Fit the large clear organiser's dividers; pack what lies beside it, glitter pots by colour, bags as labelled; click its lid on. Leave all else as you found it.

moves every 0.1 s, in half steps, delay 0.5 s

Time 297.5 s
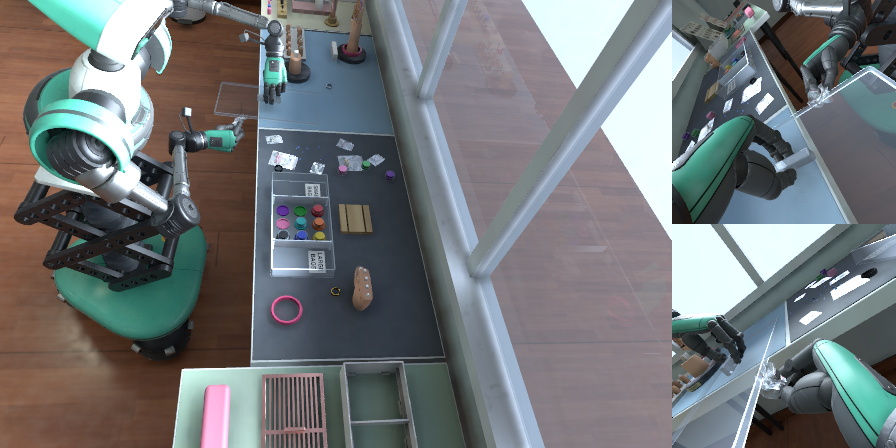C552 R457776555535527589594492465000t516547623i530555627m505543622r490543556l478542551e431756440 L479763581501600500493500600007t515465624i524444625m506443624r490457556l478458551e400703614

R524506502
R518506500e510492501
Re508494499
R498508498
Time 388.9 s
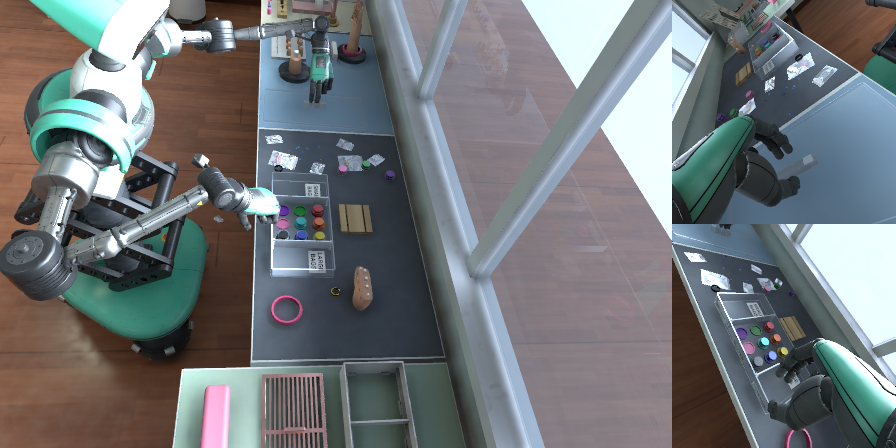C552 R484727419500600500578500562031t516524624i523569625m506570625r490540566l479539560e397692358 L515752583501600500488500599030t515476625i524431625m506431625r490460565l478461559e437719593

L443482532500482500500
Re500502500 L452484525500484502500e439344510
L443486532500480502500e443342489
L422484550500472500500e427372477
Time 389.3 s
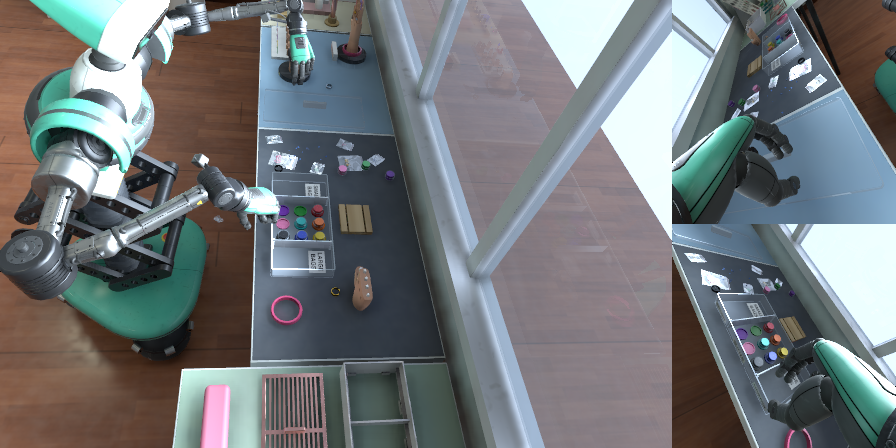C552 R484727420500600500578500563031t516524624i523569625m506570625r490540566l479539560e397692358 L497746594501600500468501595030t515476625i524431625m506431625r490460566l478461559e415715608

L407490559500468500500e413418474
L403500557498468500500e407460477
L405516553498468500500e410488480
L408528551500468502500e414504480
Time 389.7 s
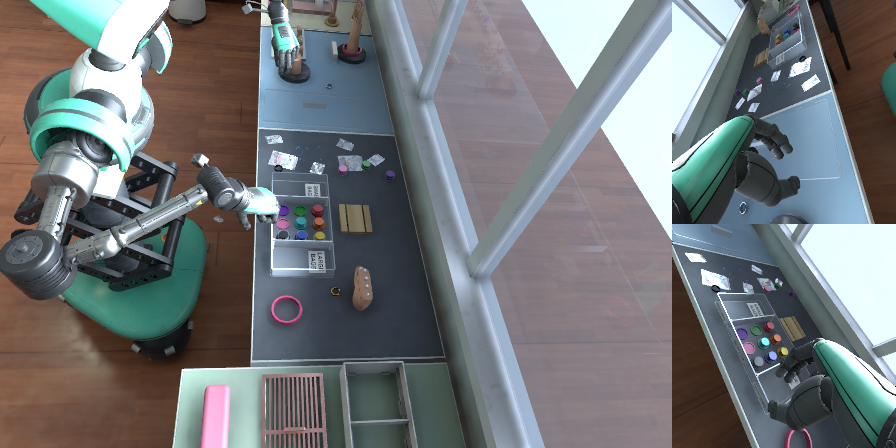C552 R484727419500600500578500562031t516524624i523569625m506570625r490540566l479539560e397692358 L485742600501600500455500589030t515476625i524431625m506431625r490460566l479461559e397689614

L410540547500470502500e420518479
L412548543500470502500e427522477
L415556540500470502500e437518476
L419564536500470502500e444520477
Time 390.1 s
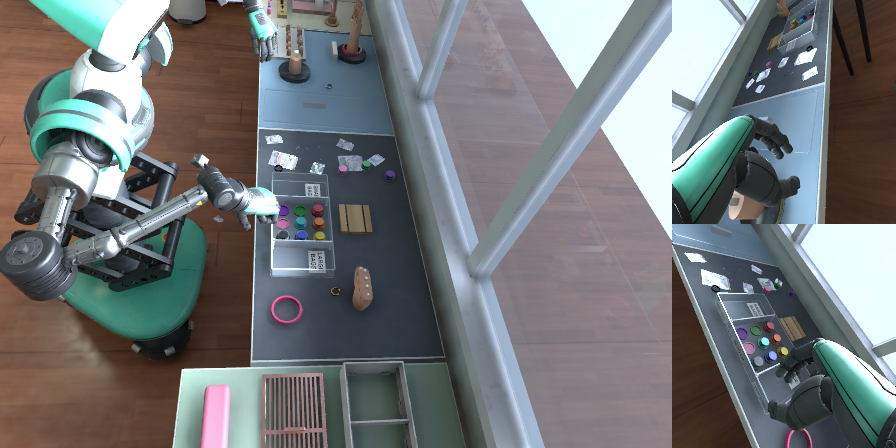C552 R484727419500600500578500562031t516524624i523569625m506570625r490540566l479539560e397693358 L466741612502600500436502576030t515476625i524431625m506431625r490460566l479461559e379670609

L426572529500468502500e454518480
L434582522500468502500
L445590513500468502500
L456598502500468500500
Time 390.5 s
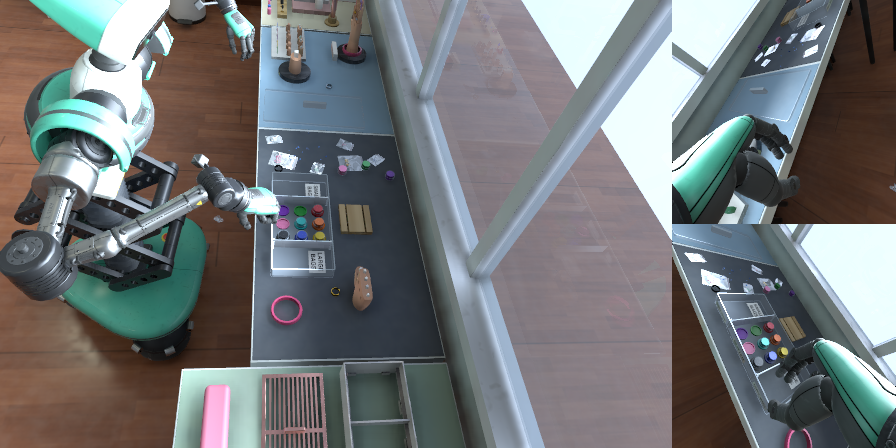C552 R484727419500600500578500562031t516524624i523569625m506570625r490540566l479539560e397693358 L447751621502600499420502559030t515476625i524431625m506431625r490460566l479461559e361673605

L465600495502468500500
L471602493502470502500e488544501
L475602490502470502500e492550503
L477600490502470500500e496550504
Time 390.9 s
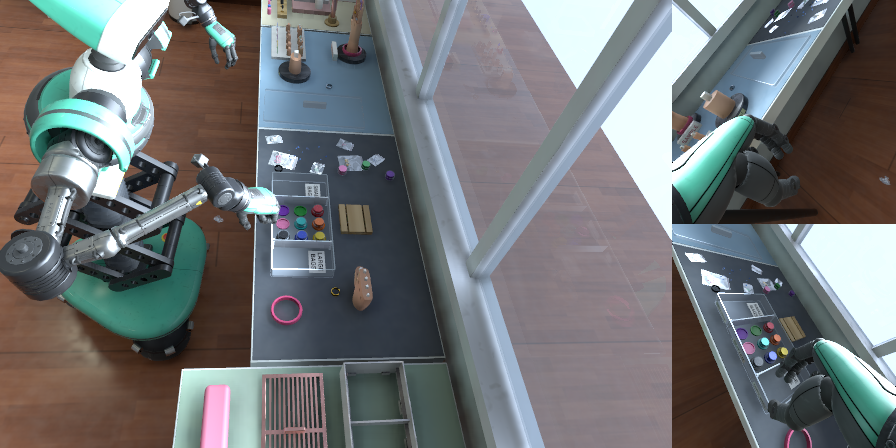C552 R484727419500600500578500562031t516524624i523569625m506570625r490540566l479539560e397692358 L432767627501600499408502539030t515476625i524431625m506431625r490460566l479461559e351677601

L479582492502476500500e494546501
L485558493500484500500e492540497
L492532497500490500500
L496512498
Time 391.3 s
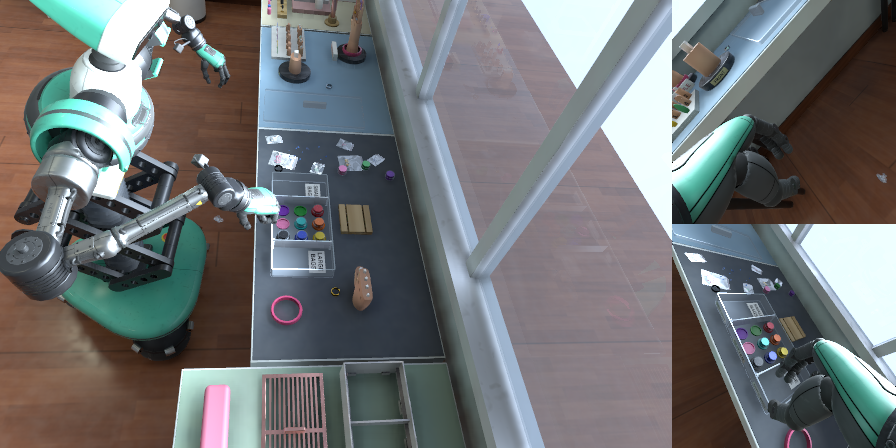C552 R484727419500600500578500562031t516524624i523569625m506570625r490540566l479539560e397692358 L425789625501600499401501517030t515476625i524431625m506431625r490460566l479461559e348684600

hold
hold
hold
hold
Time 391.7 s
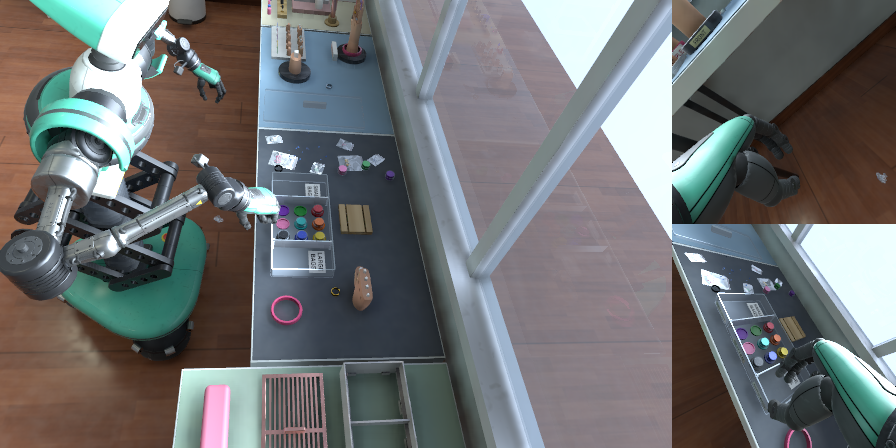C552 R484727419500600500578500562031t516524624i523569625m506570625r490540566l479539560e397692358 L421806624501600499400501500030t515476625i524431625m506431625r490460566l479461559e347696600

R500498500
L500502500e498510496
R500498500 L500508500e491516491
Re500506500 L500512500e491524489
Re500508500 L500516500e493528487
R500498500e504516500 L498520502e493534487
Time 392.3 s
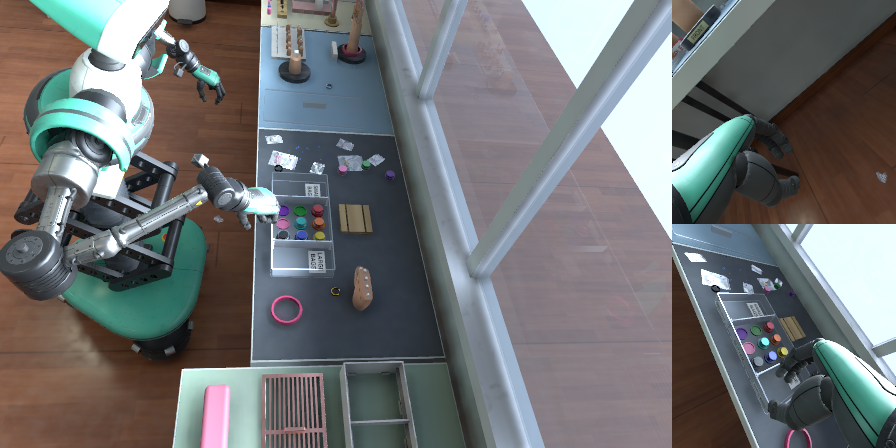C552 R484727419500600500578500562031t516524624i523569625m506570625r490540566l479539560e397692358 L421806624501600500400501500030t515476625i524431625m506431625r490460566l479461559e347696600

R500498500500500500500e506524499 L500524500500500502500e495538484
Re506524499 L500526500e495538484
Re510532501 L498532500e496546482
Re512534501 L500532502e496546480
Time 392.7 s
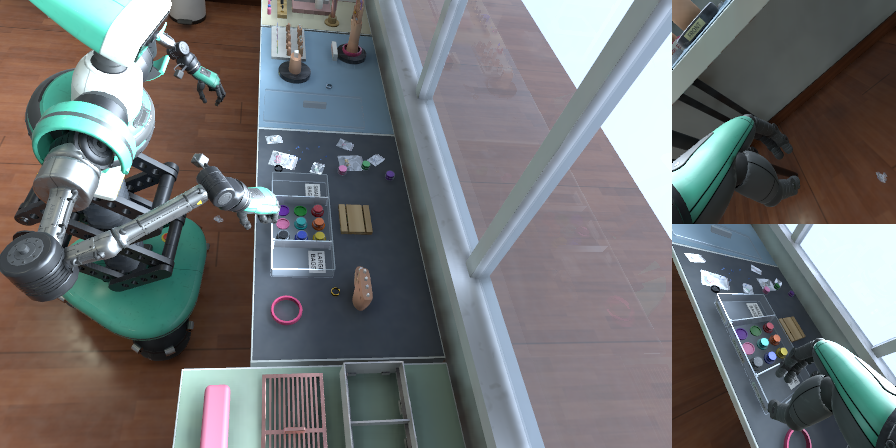C552 R484726419500600500578500562031t516524624i523569625m506570625r490540566l479539560e397693358 L421808623501600500400501500030t515476625i524431625m506431625r490460566l479461559e346699599

R500498500e516544500 L498536500e498550480
Re522552500 L500536500e498550478
Re530562499 L500536500e500552480
R500498500500500500500e546584500 L500540500e502552480
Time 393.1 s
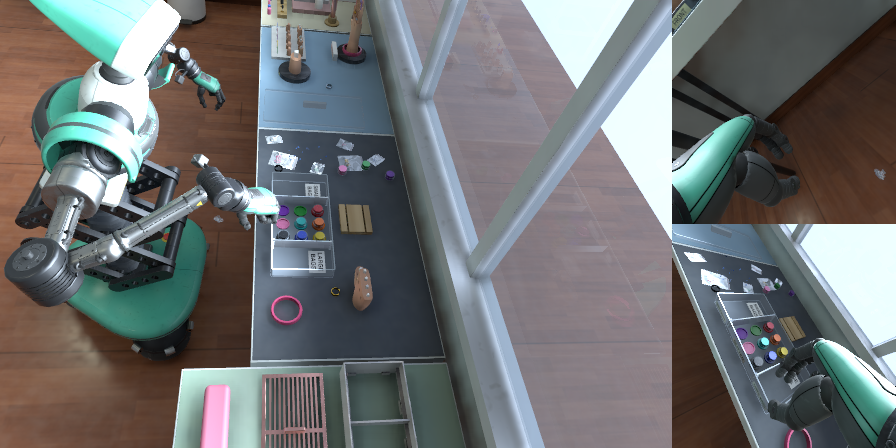C552 R484726419500600500578500562031t516524624i523569625m506570625r490540566l479539560e398698358 L421814623500600500400500500030t515476625i524431625m506431625r490460566l479461559e345707596

Re565602504 L500538500e502552480
Re575602507 L500538500e502552478
Re571584509 L500536500e506542483
R500500500e565568510 L500536500e511530493
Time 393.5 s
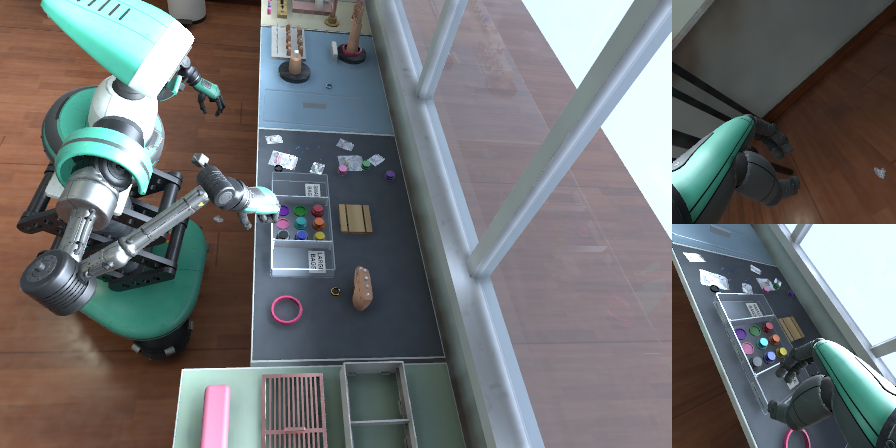C552 R484726420500600500578500563031t516524624i523569625m506570625r490540566l479539560e403710358 L421823624500600500400500500030t515476625i524431625m506431625r490460566l479461559e344720591

Re559554510 L500532500e514520499
Re553544511 L500528500e516516500
R500502500e549538509 L500526500e516514500
Re541530510 L502522500e514512501
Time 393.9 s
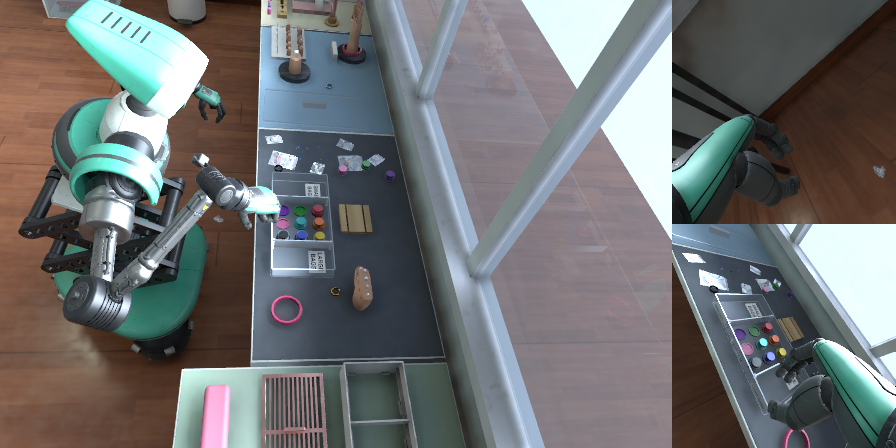C552 R484726419500600500578499563031t516524624i523569625m506570625r490540566l479539560e413725358 L421831624500600500400500500030t515476625i524431625m506431625r490460566l479461559e345728588

Re533524509 L500520500e512510501
R500500502e525516506 L500516500e508508501
Re518512504 L500512500e506506501
R500502500 L500506500500500498500e504502500
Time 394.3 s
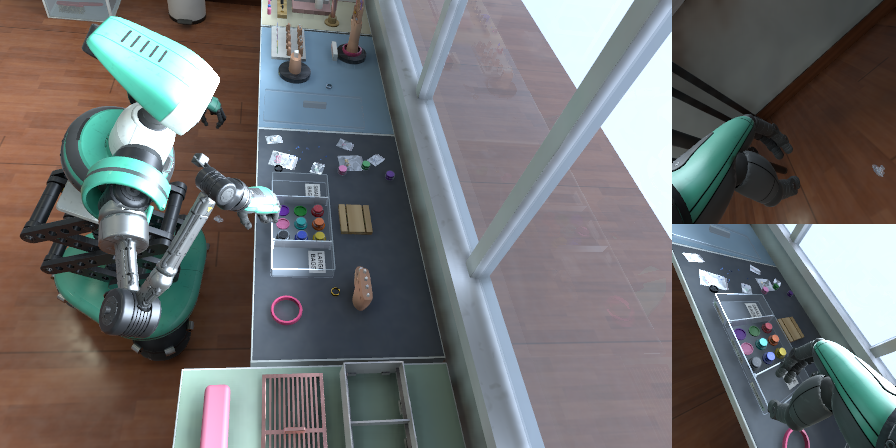C552 R484726419500600500578500563031t516524624i523569625m506570625r490540566l479539560e426738361 L421837624500600500400500500030t515476625i524431625m506431625r490460566l479461559e348734587

L500502500e502500500
hold
hold
hold
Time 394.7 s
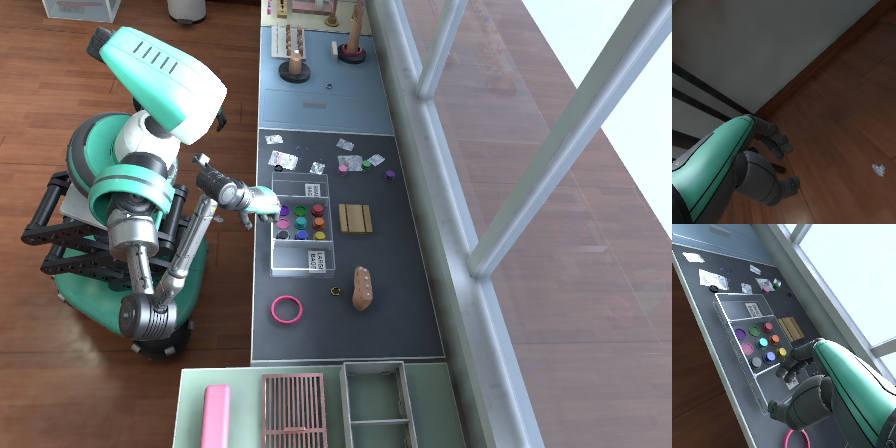C552 R484726419500600500578500563031t516524624i523569625m506570625r490540566l479539560e433743362 L421841624500600500400500500030t515476625i524431625m506431625r490460566l479461559e350736587

hold
R502502500500502500500 L498502500502504504500
L494508503505510508500
R500500500 L489516507509518513500
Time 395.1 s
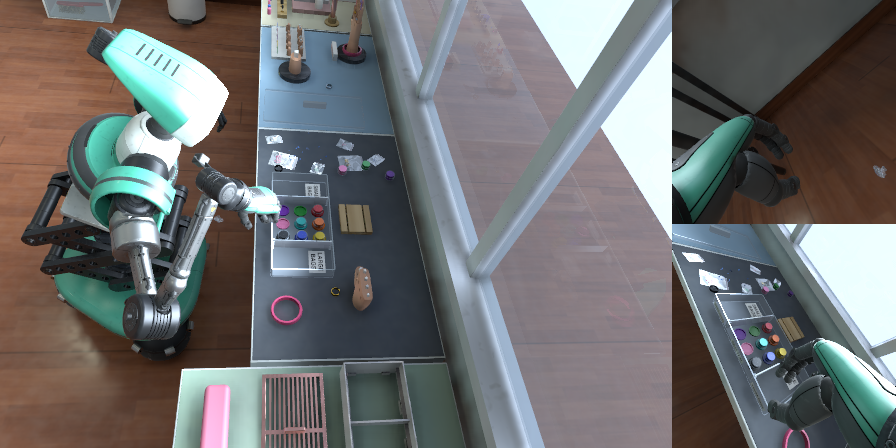C552 R484726419500600500578500563031t516524624i523569625m506570625r490540566l479539560e435744363 L421841624501600500400501500030t515476625i524431625m506431625r490460566l479461559e351736587

L481522512514526519500
L477526516518536522500
L474530521521544528500e538488537
L470534525523552532500
L471538529525562536500
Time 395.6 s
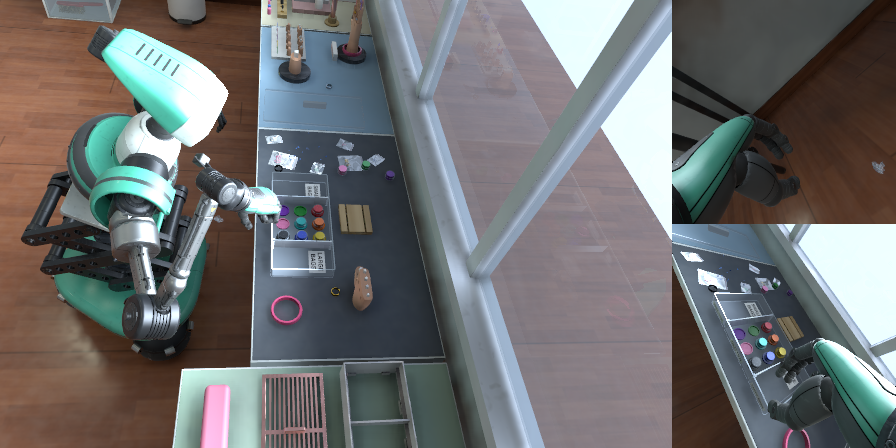C552 R484727419500600500578500562031t516524624i523569625m506570625r490540566l479539560e435744363 L421842624499600501400499503030t515476625i524431625m506431625r490460566l479461559e352735588

L471540533526572540500
L473542535524580540500
L477544536522586540500e585508546
L485548536520594540500e590518542
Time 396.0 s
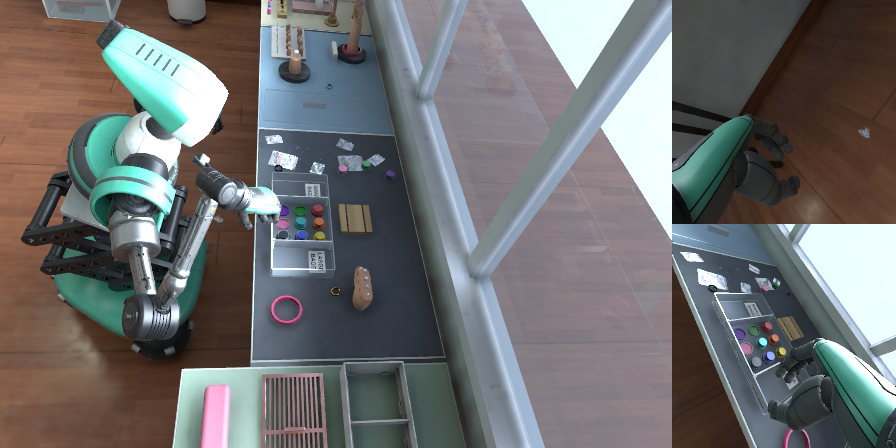C552 R484727419500600500578500562031t516524624i523569625m506570625r490540566l479539560e435744363 L415848628485597516406481527030t515476625i524431625m506431625r490460566l479461559e358733595

L495554529516600541500
L502560518512604539500
L511568507506608538500
L528576495499608534500
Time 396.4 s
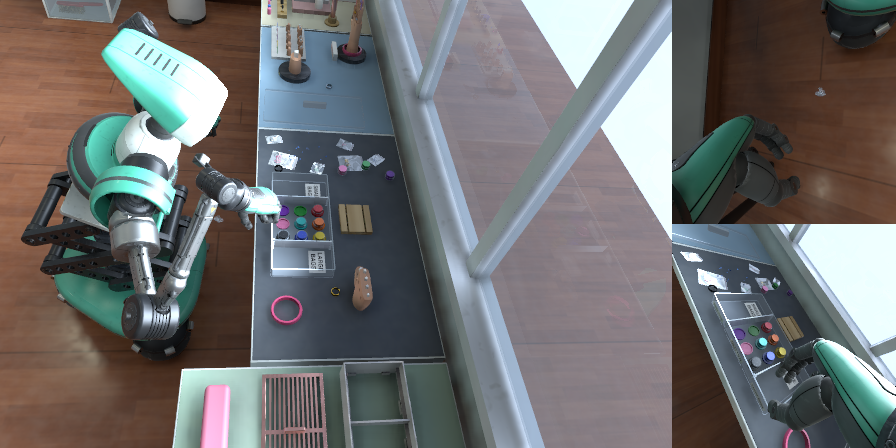C552 R484727419500600500578500562031t516524624i523569625m506570625r490540566l479539560e434744362 L408856636475586545439450562030t515476625i524431625m506431625r490460566l479461559e373731605

L549584485497602528500
L561590470492596523500
L564594452490592521500e575586481
L558596434488588517500e562590472
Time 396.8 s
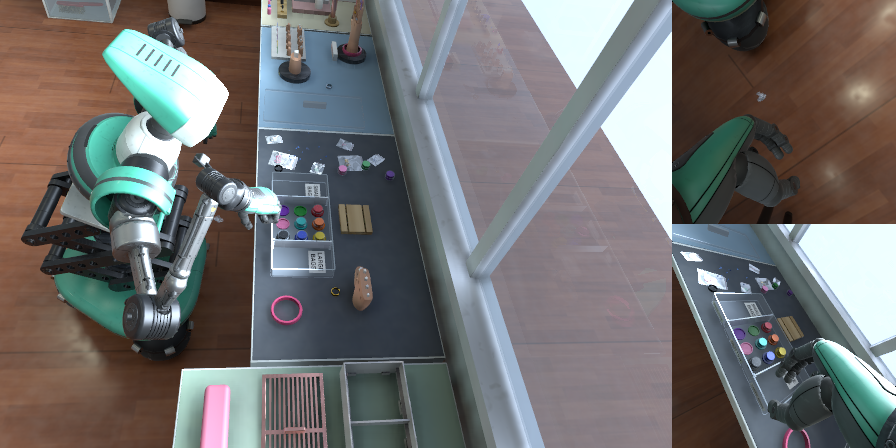C552 R484727419500600500578500562031t516524624i523569625m506570625r490540566l479539560e435744363 L407867644495574567509433574030t515476625i524431625m506431625r490460566l479461559e393736613

L548600415485584515500e551590463
L541598402485578513500e542590456
L528592391485572511500e532586451
L519584386485568509500e523578448
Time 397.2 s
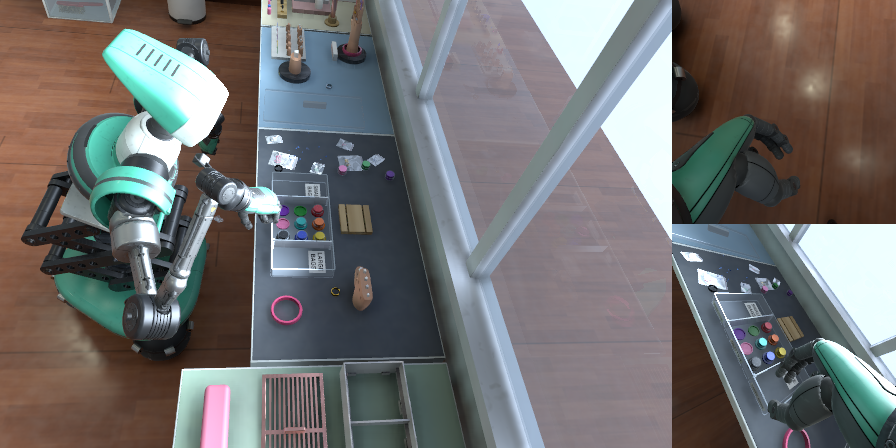C552 R484727419500600500578500562031t516524624i523569625m506570625r490540566l479539560e435744363 L418884641528577557571443542030t515476625i524431625m506431625r490460566l479461559e413752614

L509576383485562507500e515572446
L501568385485554507500e509564447
L496556392484546505500e503556451
L493546402486540503500e500546456
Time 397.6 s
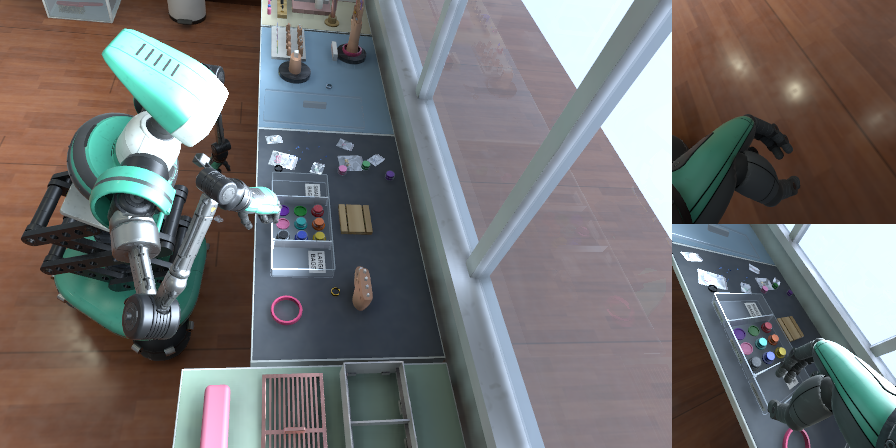C552 R484727419500600500578500562031t516524624i523569625m506570625r490540566l479539560e435744363 L430906623545586524589455495030t515476625i524431625m506431625r490460566l479461559e425771606

L490536415490534503500e498538460
L489528431492526503500e497530466
L491520447492520501500
L495512464494514501500
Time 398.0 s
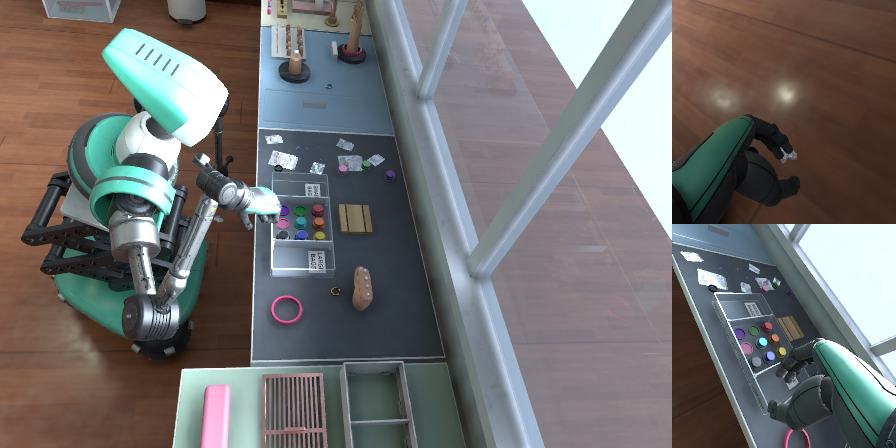C552 R484727419500600500578500562031t516524624i523569625m506570625r490540566l479539560e435744362 L433925594543590490579458456030t515476625i524431625m506431625r490460566l479461559e428790592

L496506482
hold
hold
hold
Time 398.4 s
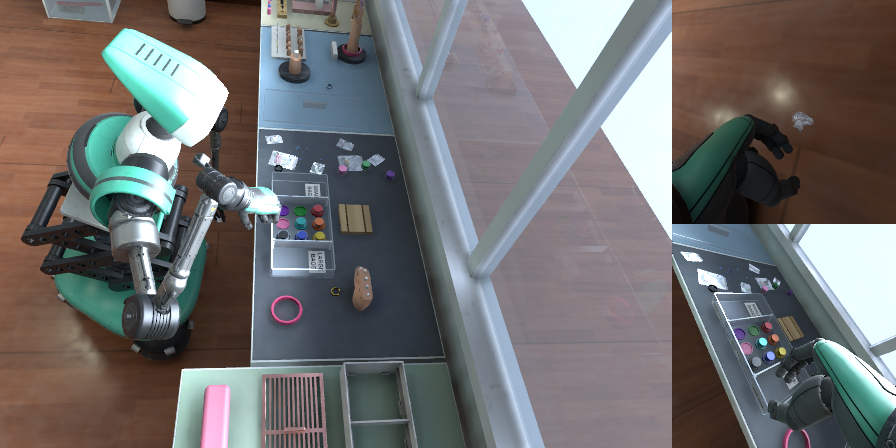C552 R484727419500600500578500562031t516524624i523569625m506570625r490540566l479539560e435744362 L431931578537590475569456443030t515476625i524431625m506431625r490460566l479461559e428796586

L500498500
B500503500
B500515500
B500531500
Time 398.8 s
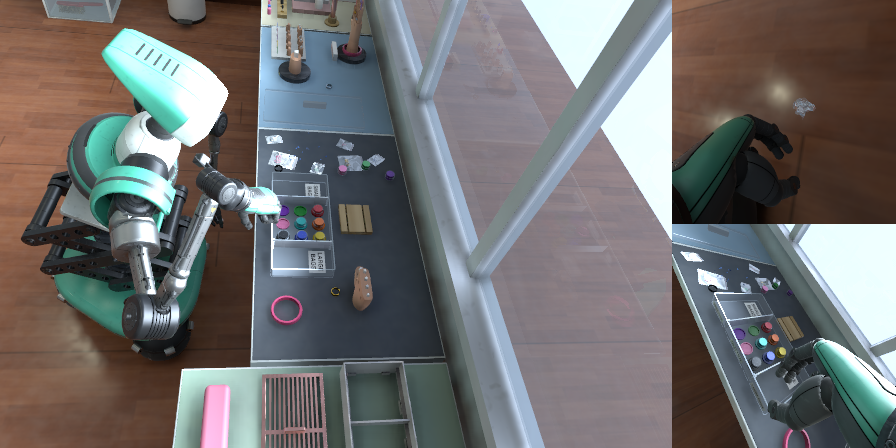C552 R484727419500600500578500562031t516524624i523569625m506570625r490540566l479539560e434744362 L430933573535589470565454440030t515476625i524431625m506431625r490460566l479461559e428798584

B500545500
B500551500
B500548500
B500538500
B500523500
hold
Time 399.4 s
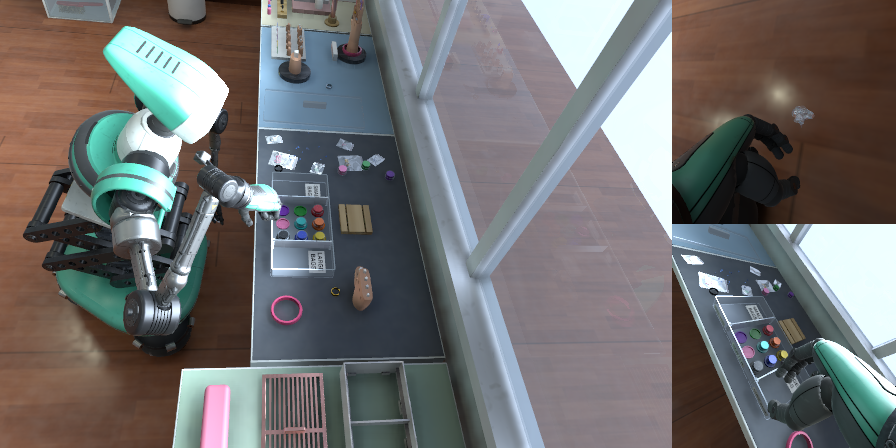C552 R484727424500600501578499562031t516524624i523569625m506570625r490540566l479539560e434744369 L430933579535589471565455439030t515476625i524431625m506431625r490460566l479461559e428798590

hold
hold
hold
hold
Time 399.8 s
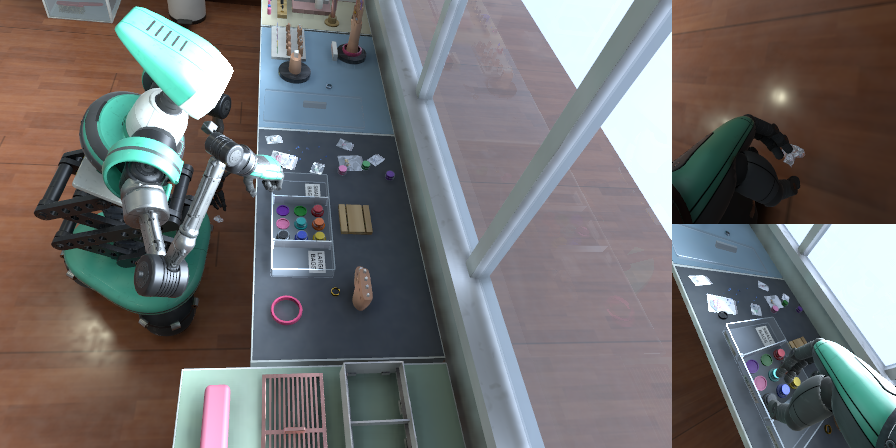C552 R484726446500600500578500562031t516524624i523569625m506570625r490540566l479539560e435744389 L430933599535589470565454440030t515476625i524431625m506431625r490460566l479461559e428798610

hold
hold
hold
hold
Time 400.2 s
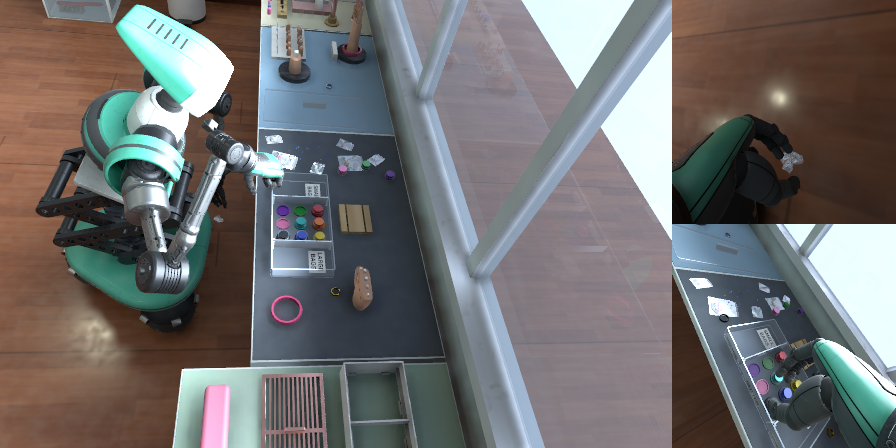C552 R484727447500600500578500562031t516524624i523569625m506570625r490540566l479539560e434744390 L430933601535589471565454440030t515476625i524431625m506431625r490460566l479461559e428798612

L495508494t500505500i500495500m500495500
L493518491502500498500t500510500i500489500m500489500
L491522487504502498500t500515500i500484500m500484500
L491520487504502498500t500518500i500482500m500482500
L489522487504500498500t500514500
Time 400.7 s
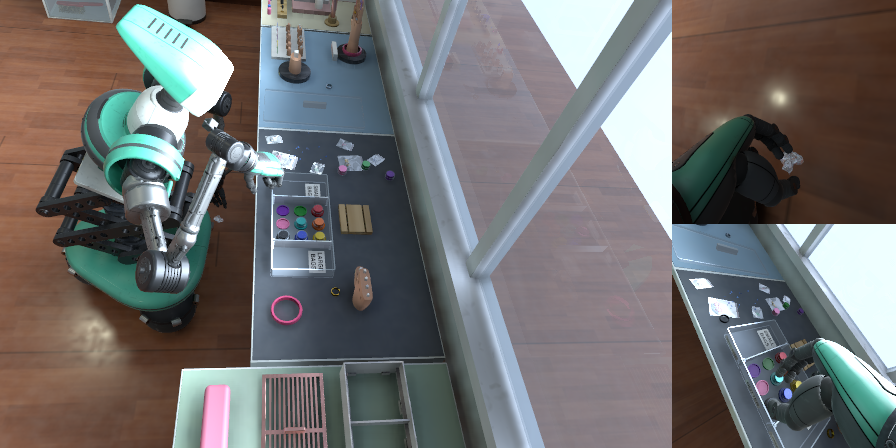C552 R484727447500600500578500562031t516524624i523569625m506570625r490540566l479539560e434744391 L430933601535589471565454440030t515476625i524431625m506431625r490460566l479461559e428798612

L489522487504500498500
L489522487504500498500
L491520487504500498500
L493520491
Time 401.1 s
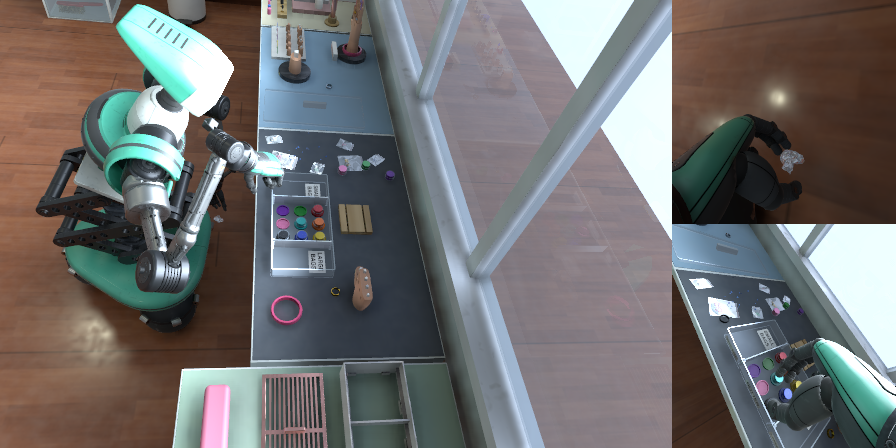C552 R484727447500600500578500562031t516524624i523569625m506570625r490540566l479539560e434744391 L429936599536589471565454439048t515484625i524421625m506421625r490460566l479461559e427801608

L493518495
L496516496
L498516498
L498516500
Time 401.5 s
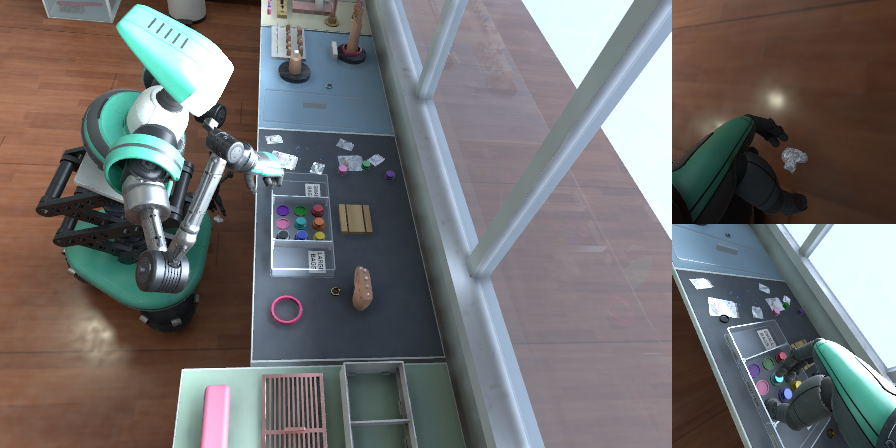C552 R484727447500600500578500562031t516524624i523569625m506570625r490540566l479539560e434744391 L427941597537589473564455437074t515498625i524409625m506409625r490460566l479461559e424805602

L498516502
L494516503502500502500
L498512500e467518429
L502504498500500498500e475510450
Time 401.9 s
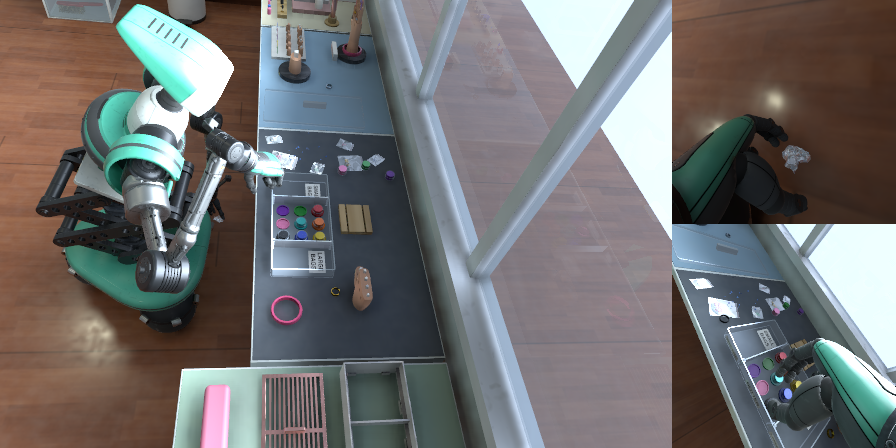C552 R484727447500600500578500562031t516524624i523569625m506570625r490540566l479539560e435744391 L426945595538589474563455437075t515499625i524409625m506409625r490460566l479461559e421809595

L502500500500500498500e490504481
hold
hold
hold
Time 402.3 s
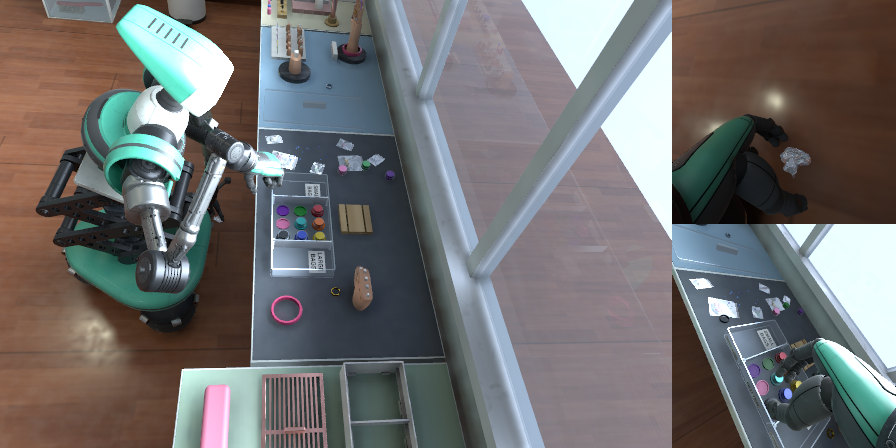C552 R484727447500600500578500562031t516524624i523569625m506570625r490540566l479539560e435744391 L425949595537589474563455437075t515499625i524409625m506409625r490460566l479461559e417812585

hold
hold
hold
Lt500496500i500505500m500505500
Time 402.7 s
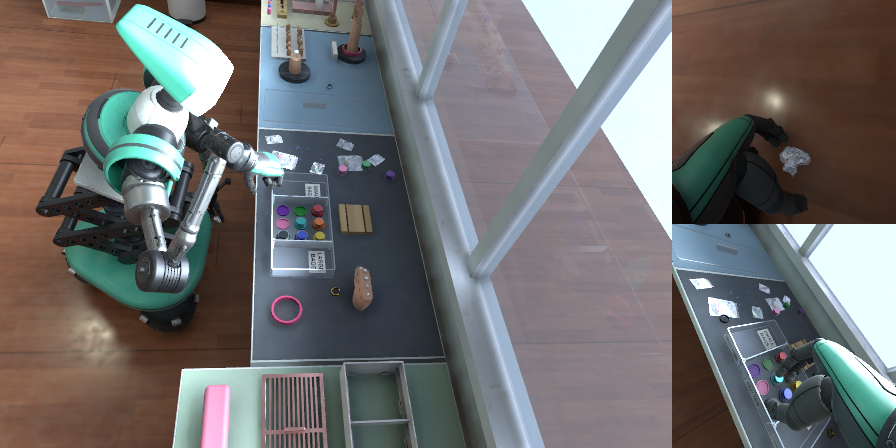C552 R484727447500600500578500562031t516524624i523569625m506570625r490540566l479539560e434744391 L426950595538589474563455437075t515499625i524409625m506409625r490460566l479461559e414814578

Lt500490500i500511500m500511500
Lt500489500i500512500m500512500
Lt500489500i500512500m500512500
Lt500490500i500512500m500512500
Lt500490500i500512500m500512500
Lt500491500i500511500m500511500
Lt500490500i500506500m500505500
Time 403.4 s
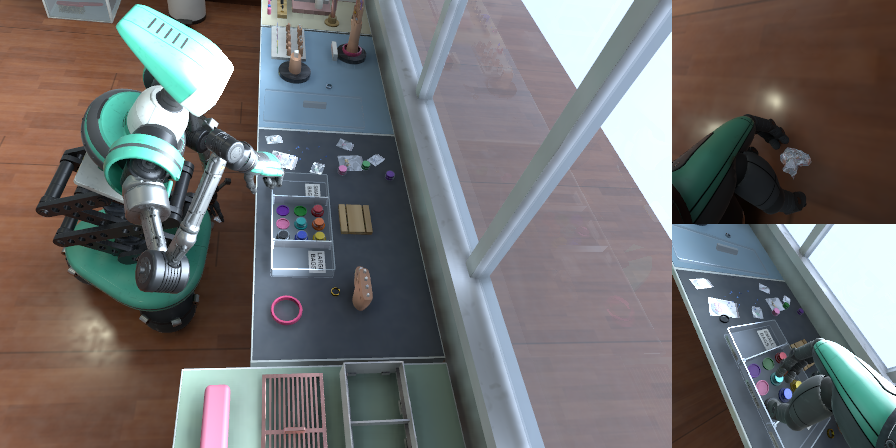C552 R484727447500600500578500562031t516524624i523569625m506570625r490540566l479539560e434744391 L426950595538589474563455437062t515493625i524416625m506415625r490460566l479461559e414814578

Lt500494500i500501500
Lt500496499i499504499m500503499
Lt500498500i500501500m500501500
Lt500497499i500502500
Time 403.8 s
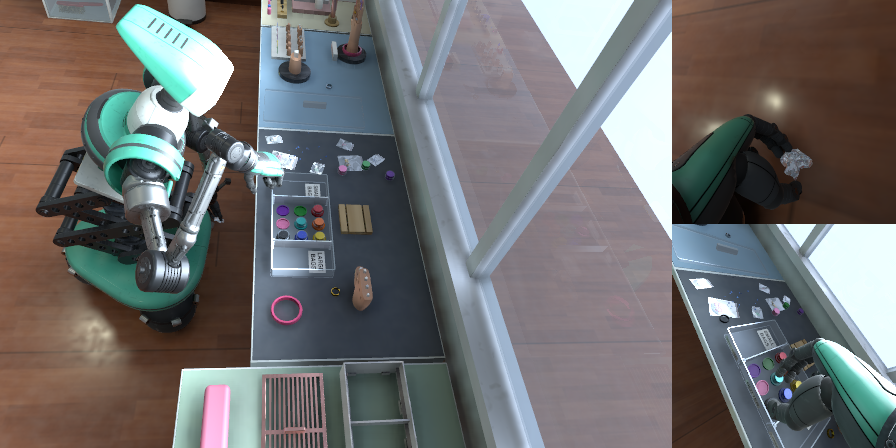C552 R484727447500600500578500562031t516524624i523569625m506570625r490540566l479539560e434744391 L426950595538589475563455437035t515481625i524430626m506430625r490460566l479461559e414814578

Lt500491498i500503499m500502499r500500498l500500499
Lt500499500i500501500m500499500r500500501l501500500
Lt500495499i499502499m500502499r500500499l500500499
Lt500503501i500498501m500500501r500500501l500500501
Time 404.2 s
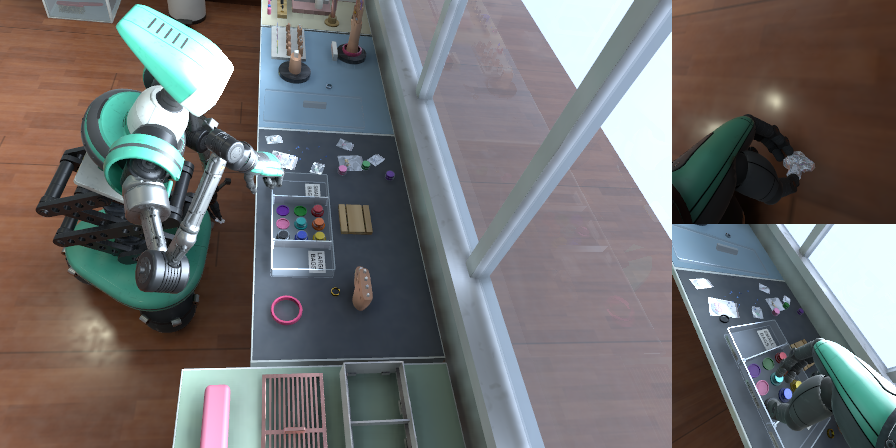C552 R484727447500600500578500562031t516524624i523569625m506570625r490540566l479539560e434744391 L426950595538589475563455437023t515473624i524436625m506435625r490460566l479461559e414814578

Lm500500501
hold
hold
hold
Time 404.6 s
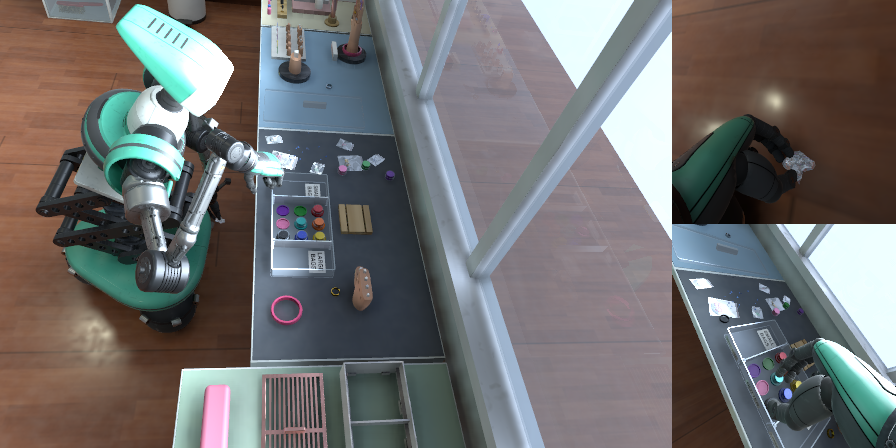C552 R484727447500600500578500562031t516524624i523569625m506570625r490540566l479539560e434744391 L426950595538589475563455437017t515469624i524438625m506435624r490460566l479461559e414814578

hold
hold
hold
hold
hold
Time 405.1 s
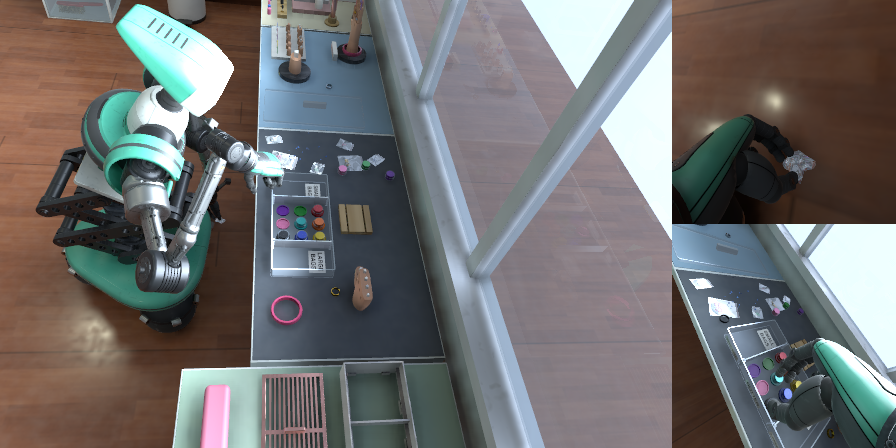C552 R484727447500600500578500562031t516524624i523569625m506570625r490540566l479539560e434744391 L426950595538589475563455437019t515470624i524436626m506436625r490460566l478461560e414814578

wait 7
Lt500496500i500506500m500505500
hold
Lt500496500i500506500m500505500
Lt500496500i500506500m500505500
Li500506500m500505500
Lt500496500i500507499m500505499
Lt500496500i500507499m500506500
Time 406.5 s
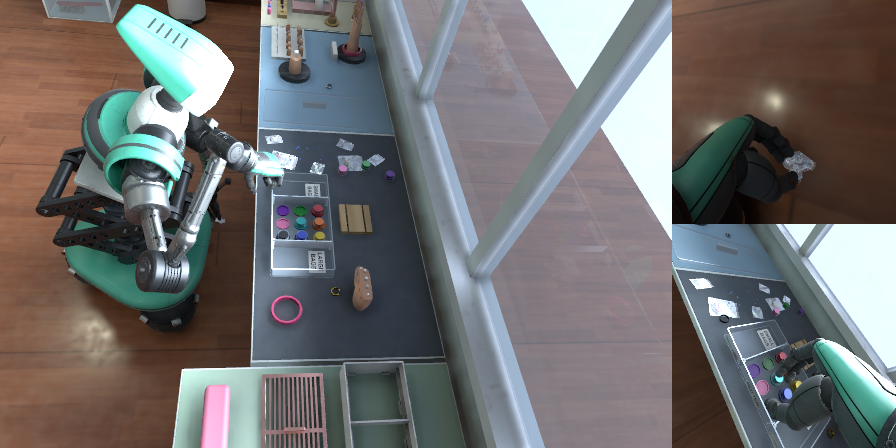C552 R484727447500600500578500562031t516524624i523569625m506570625r490540566l479539560e434744391 L426950595538589475563455437016t515469624i524439626m506438626r490460566l478461560e414814578

Lt500496500i500506499m500505500
Lt500496500i500501500
Lt500496500i500503499m500505500
Lt500495500
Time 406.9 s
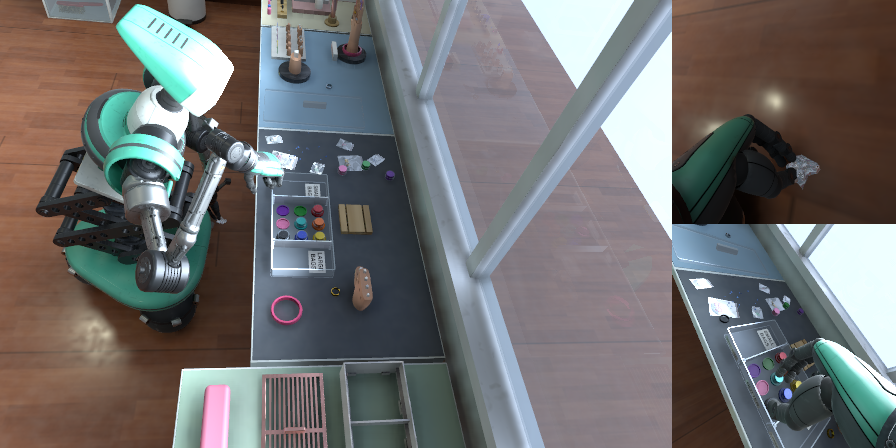C552 R484727447500600500578500562031t516524624i523569625m506570625r490540566l479539560e434744391 L426950595538589475563455437004t515464624i524446626m506444626r490460566l478461560e414814578

Lt500494500m500504500
Lt500497499i499498500m500499499
Li499497501
Lt500497499
